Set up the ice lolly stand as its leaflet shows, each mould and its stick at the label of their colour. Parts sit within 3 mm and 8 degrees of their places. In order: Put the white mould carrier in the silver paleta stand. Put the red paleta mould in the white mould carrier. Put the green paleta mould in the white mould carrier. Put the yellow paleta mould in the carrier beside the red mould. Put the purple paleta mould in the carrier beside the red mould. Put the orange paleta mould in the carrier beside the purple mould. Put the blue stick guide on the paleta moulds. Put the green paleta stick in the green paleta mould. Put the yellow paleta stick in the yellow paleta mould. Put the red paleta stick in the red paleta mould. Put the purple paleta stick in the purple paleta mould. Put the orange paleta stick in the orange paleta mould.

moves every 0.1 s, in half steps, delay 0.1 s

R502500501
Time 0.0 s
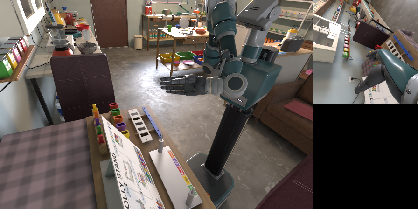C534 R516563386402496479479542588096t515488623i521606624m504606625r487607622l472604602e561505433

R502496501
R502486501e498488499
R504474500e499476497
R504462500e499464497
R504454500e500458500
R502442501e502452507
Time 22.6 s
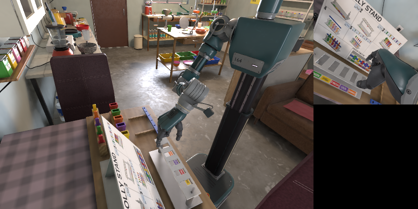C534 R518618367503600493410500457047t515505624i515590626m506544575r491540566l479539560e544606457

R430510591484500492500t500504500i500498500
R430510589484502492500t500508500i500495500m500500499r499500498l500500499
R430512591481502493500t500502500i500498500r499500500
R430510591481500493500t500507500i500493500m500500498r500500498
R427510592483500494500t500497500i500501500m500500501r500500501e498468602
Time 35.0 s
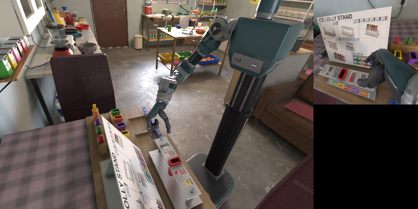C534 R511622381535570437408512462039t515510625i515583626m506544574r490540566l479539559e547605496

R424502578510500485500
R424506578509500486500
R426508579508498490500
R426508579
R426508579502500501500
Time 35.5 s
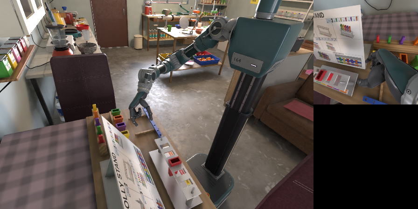C534 R491624402543570443411525463039t515510625i515583626m506544574r490540566l479539559e536592509

R428508580500500504500
R428508580500500506500
R428508580498500510500
R428508578497500514500
R428508578498500516500
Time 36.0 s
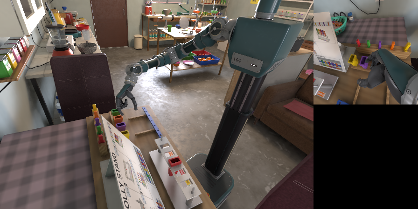C534 R471626423539572442409520463039t515510625i515583626m506544574r490540566l479539559e534584517

R430508579497500518500
R433506577495500519500
R437506571493500519500
R449504556496500516500
R464504540498500512500
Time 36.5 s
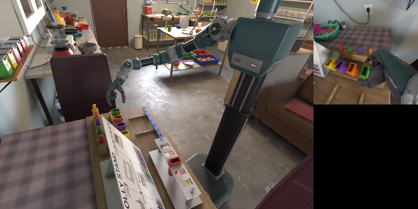C534 R452628442528574439407504462039t515510625i515583626m506544574r490540566l479539559e535583518

R483500522
hold
hold
hold
R506512489
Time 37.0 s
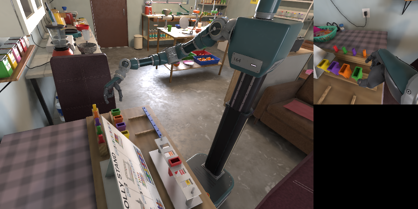C534 R449629446525575439407500462039t515510625i515583626m506544574r490540566l479539559e535584517

R510526478
R514536469501498503500
R514534469
R513532471
R513526477
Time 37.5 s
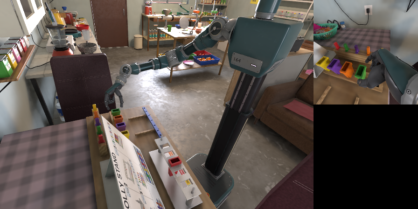C534 R450636440525576439408500461039t515510625i515583626m506544574r490540566l479539559e535588513

R510514485
hold
R503498499
hold
Rt500502500i500498500
Rt500504500i500495500
hold
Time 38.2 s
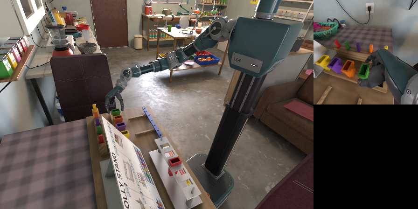C534 R452639438525576439408500461038t515510625i515582626m506544574r490540566l479539559e536590511

Rt500504500i500495500
Rt500504500i500495500
Ri500494500
Rt500504500i500494500
Rt500500499i500498500
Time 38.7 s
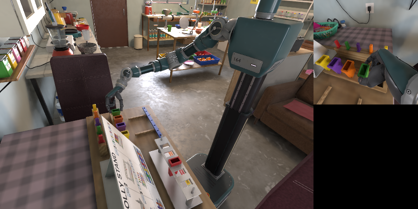C534 R452639438525576439408500461029t515515625i515575626m506544574r490540566l479539559e536590511

Rt500506499i500494499r500500499
Rt500512498i501489497m500500497r500500497l501500498
R504494500t501515498i502486497
R504474500t501515498m500500497r500500497l501500497
R504446501t501516498i501486497m500500497r500500497l501500497
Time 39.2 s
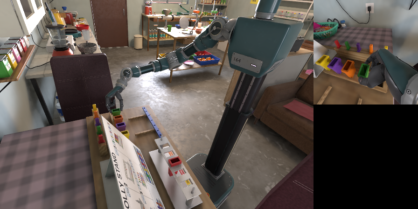C534 R452639438525576439408500461027t515516624i515572625m506544571r490540564l479539558e536590511

R504418501m500500497r500500497
R505400498m500500497r500500497l500500498e484454537
R514394484m500500497r500500497l500500498e484448537
R528398470e486454531
R547412449m500500497r500501497l500501498
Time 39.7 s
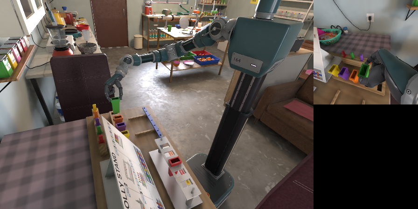C534 R453616436525576439408499462026t515517624i514572625m506544567r490540559l479539554e533580520

R559428434
R567450423
R572464416m500501498r499501499l500501499
R575476413
R576484411
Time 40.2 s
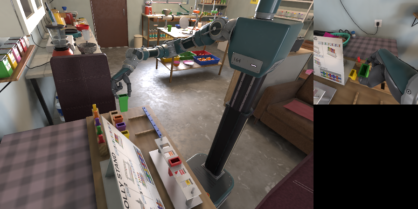C534 R468602418525576440408499461027t515517624i514572625m506545563r490541557l479540552e531576522

R576492411r500501499l500501499
R576498411
R575502413
R575504413
R575506413
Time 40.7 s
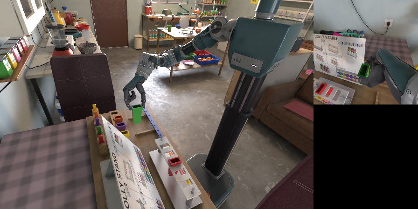C534 R487601395525576440408500461027t515517624i514572625m506545563r490542556l478541551e530586509

R576506411
R576506411
R575506413
R577506413
R575506413
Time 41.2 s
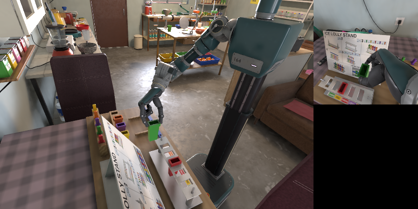C534 R504603375525576440408500461027t515517624i514572625m506545563r490542556l478541551e534599489

R576508411
R575508413
R575508413
R575508413e533510418
R572512416498500499500e518498430
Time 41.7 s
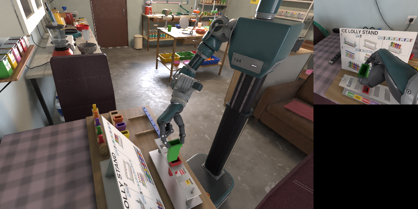C534 R525605350526576440408500461027t515517624i514572625m506545563r490542556l478541551e542606466

R564520426e492486446
R545532448e482484468
R526536471e492492486
R512524490
R507508498
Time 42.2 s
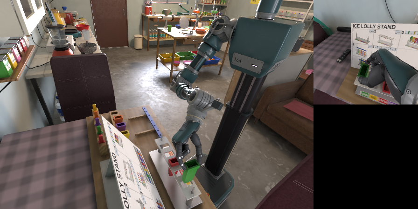C534 R536612335526575440408500461027t515517624i514572625m506545563r490542556l478541551e542604454

hold
hold
R503500499
hold
hold
R502502501
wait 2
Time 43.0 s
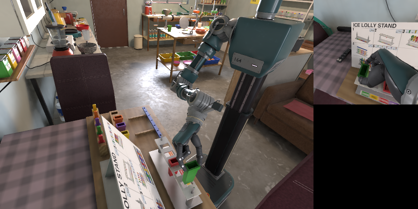C534 R537612335526575439408500461027t515517624i514572625m506545563r490542556l478541551e543605454

hold
R503502497502500501500
R502504494503498499500
R502512494
R501520498500500500500
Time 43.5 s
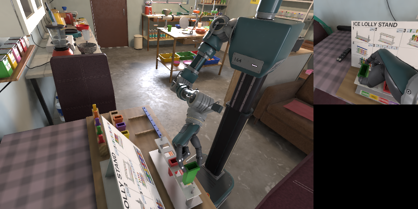C534 R536614335527576440408501460027t515517624i514572625m506545563r490542556l478541551e542605453

R504530501
R504536500
R503550499t500515497i503486497r500501500
R503562499e510508512
R502564501
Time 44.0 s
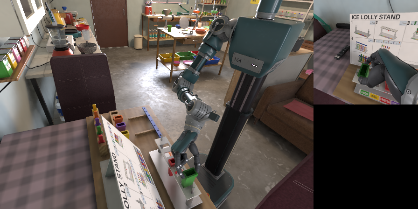C534 R536623335527576440408501460027t515517624i515573625m506545563r490543556l478541551e545606455

R502556501
R504540501
R504526500
R503514499
hold
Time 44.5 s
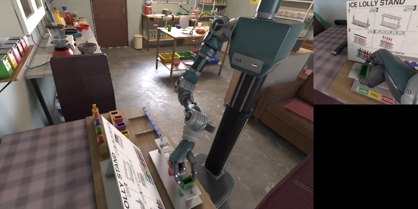C534 R536635335527576440408501460027t514517624i516573625m506545563r490543556l478541551e548608457

hold
hold
Rt501508499i500493499
Rt500501500i500499500
Rt500499500i500501500
Rt500498500i501501500
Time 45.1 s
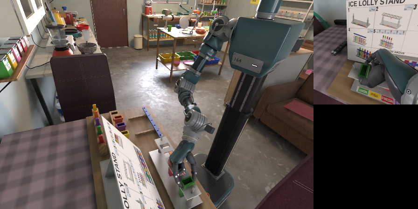C534 R536635335527576440408501460029t514516624i515574625m506545563r490543556l478541551e548608457

Rt500498500i500502500
Rt500498500i500503500
Rt501494500i500508500m500499504r500498503l500499503
Rt501496500i500507500m500499506r500497504
Rm500500506r500498507l501498506
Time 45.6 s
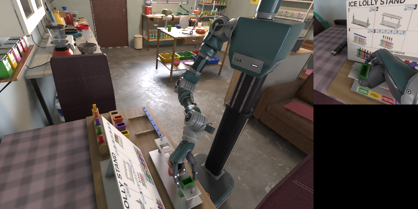C534 R536635335527576440408501460036t514511624i516580625m506544565r490542557l478541552e548608457

Ri499502500m500500506l500499504
R499490508m500500505r500500504l500500502
R494472523m500499504r500500502l500500502
R485450541m500500503r500500502l501499503
R475434555501500498500r500500502e458484544
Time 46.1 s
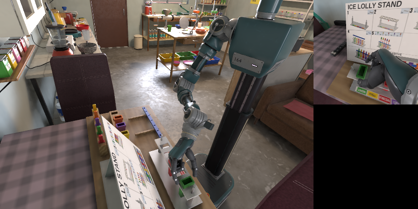C534 R536633337526576440408501460039t515510624i515583625m506544573r490540564l478540557e547608459

R464430563504500495500m500500501e446474548
R453434570507498488500e440466552
R441448574511498481500e439458554
R429462576515498476500e438452552
R422478573517498470500e442450547
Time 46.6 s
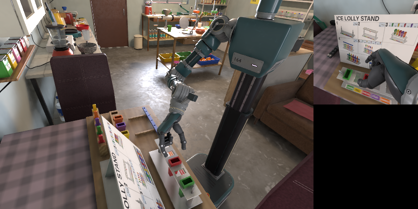C534 R523616355534576444409512460039t515510624i515583625m506544574r490540566l479538560e534602471

R419492568519500466500
R415498567517500470500
R415502569517498478500
R414502570511498487500
R416502571506500500500
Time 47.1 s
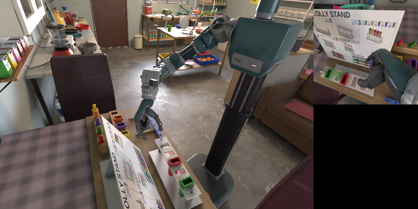C534 R502615374552573456415539464039t515510624i515583625m506544574r490540566l479538560e523590482

R418504572501500513500
R422504571495500524500
R426504566493500531500
R431508564490500537500
R438520558489500536500
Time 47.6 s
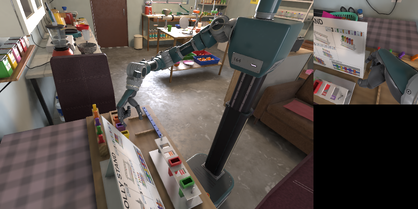C534 R480616392540579454410523463039t515510624i515583625m506544574r490540566l479538560e521584495

R444536554489498534500
R457546542492500527500
R476550523496500516500e513506516
R493540508e507504505
R499520502499500502500
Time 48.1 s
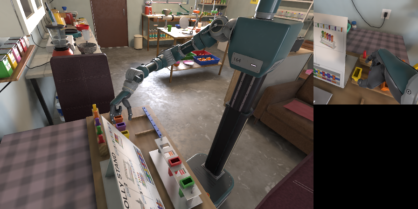C534 R467626402522583449408500461039t515510624i515583625m506544574r490540566l479538560e526584506

hold
hold
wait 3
R504496500
hold
hold
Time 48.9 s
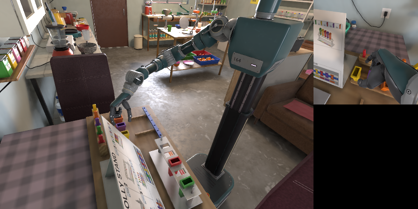C534 R467628402521583448408500461039t515510624i515583625m506544574r490540566l479538560e527585506

hold
R506512489
R510528480
R512538473
R513538471
R514536473
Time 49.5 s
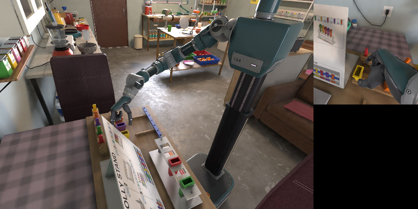C534 R468632399522583449408500461039t515510624i515583625m506544574r490540566l479538560e528587503

R512530479
R509518488
R504504495497500501500
hold
hold
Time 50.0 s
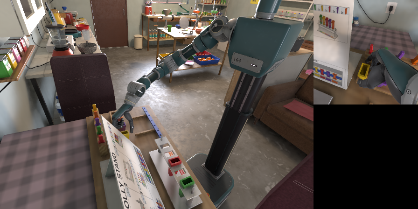C534 R470639395521583448408500461039t515510624i515583625m506544574r490540566l479538560e529591498

Rt500503500i500497500
Rt500505500i500495500
Rt500505500
Rt500504500i500495500
Rt500504500i500495500
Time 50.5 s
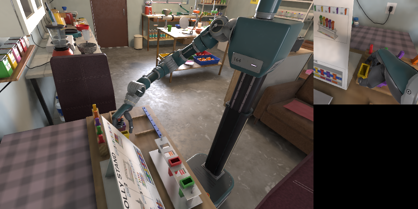C534 R470639395521583448408499461032t515514624i515578625m506544574r490540566l479538560e529591498

Rt500504500i500495500
Rt500504500i500495500
Rt500502500i500497500
Rt501507499i501492498m500500498r500500498l500501498
Rt501513498i501487497m500500497r500500497l501500497
R504496500t501514498i502486497m500500497l501500497
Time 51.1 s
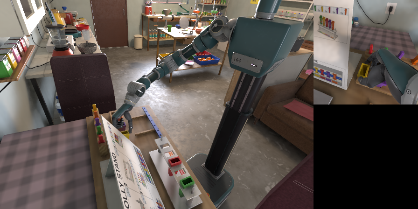C534 R470639395521582448408499461027t515517624i515574625m506544573r490540565l479539558e529591498

R504476500t501515498i502486498m500500497r500500497l501501497
R504450501m500500497r500500497l501500497
R509422505i501486497m500500497l500500498
R520408514m500500497r500500497l500500498
R543412529
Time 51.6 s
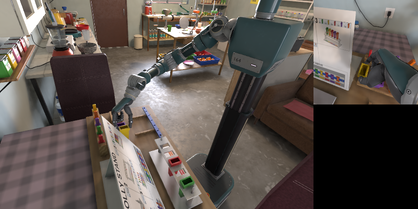C534 R471627396521582448408499461026t515517624i515573625m506544568r490540561l479539554e528589501

R563424536m500500497r500501497l500501498
R581442513
R590454476t501515497m500500497
R590468442501500498500m500501498r499501498l500501499
R585474427
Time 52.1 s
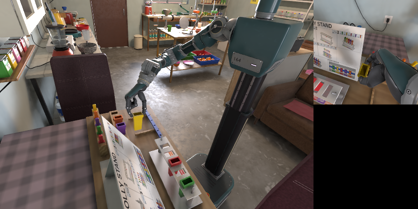C534 R488611397521583448408499462026t515517624i515573625m506544564r490541557l479540552e530585510

R579478420e498538431
R577480418m500501499r500502499l500501499e497536422
R574480416
R573482414
R571484413
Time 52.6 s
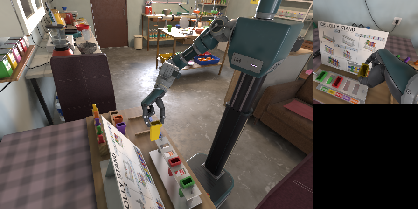C534 R508606376522583448408500462027t515518624i515573625m506545563r490543556l478542551e530595491

R573486412
R573490414
R571496413e520512407
R566510420
R558524430
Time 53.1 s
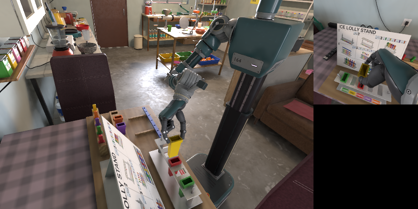C534 R526604354522583448408500461027t515518624i515573625m506545563r490543556l478542550e535601466

R540538455
R521542478
R508528495
R504510500
hold
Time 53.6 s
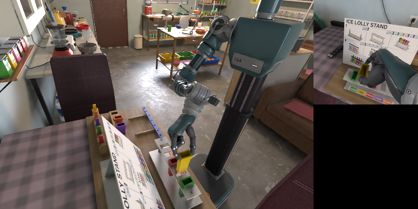C534 R532612346522583448408500461027t515518624i515573625m506545563r490543556l478542550e541605458

hold
R501504498502498501500
R499510497
R498516499
R502522501
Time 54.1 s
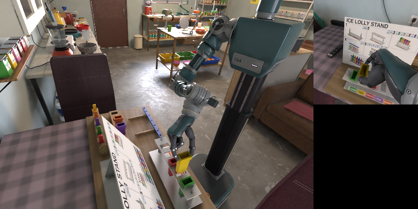C534 R532613345522583449408500460027t515518624i515573625m506545563r490543556l478542550e541604458

R502528501
R503536499
R503552499e507506515
R504564500e510508519
R502564501
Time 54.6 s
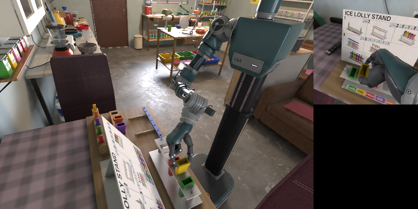C534 R532624345522583449408500460027t515518624i515573625m506545563r490543556l478542550e543606460

R502554501
R504540500
R504526500
R504514500
hold
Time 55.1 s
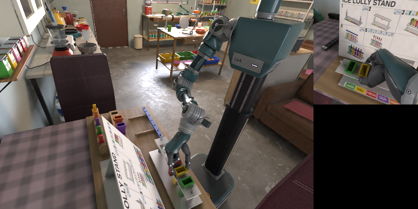C534 R532635345522583449408500460027t515518624i515573625m506545563r490543556l478542550e546608463

hold
Rt500511498i502489498
Rt500504500i501496500
Rt500499500i500501500
Rt500499500i499501500
Rt500498500i499502500
Rt500498500i500502500
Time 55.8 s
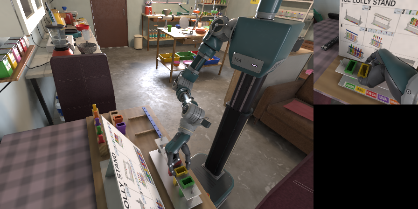C534 R532635345522583449408500460030t515516624i515575625m506545563r490543556l478542550e546608463

Rt500495500i500507500m500499502r500499501l500499501
Rt500495500i500507500m500499505r500499502l501497503
Rm500500506r500498506l500499504
Rm500500506r500499504l500499503
R501496503m500500506r500499506l501499506
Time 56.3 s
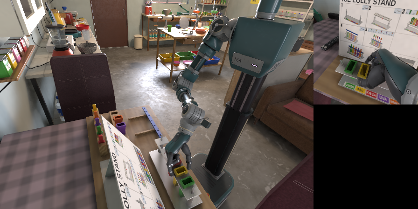C534 R532635345522583449408500460038t515510624i514582625m506545568r490541560l478540554e546608463

R496478511m500499505r500499505
R490458526
R480440542501500498500e464484534
R466434556503500493500t500501500r500500501
R450438567506500485500
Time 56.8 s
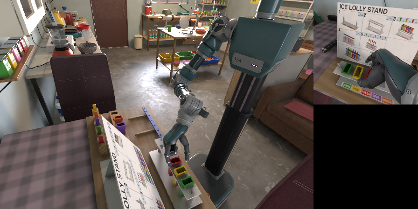C534 R529626352523583449408501461039t515510624i514583625m506544574r490540565l479539559e543607467

R437452572510498478500l500500501
R425470575513498471500
R419482574514500467500
R417492574514500467500e454452545
R417494574513500471500
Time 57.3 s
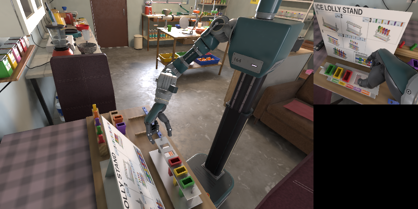C534 R513617369539581456411523461038t515510624i514583625m506544574r490540566l479539560e530597479

R417496574510500478500
R419498574505500487500
R419498574501500498500
R421498575497502507500
R423496576493502519500
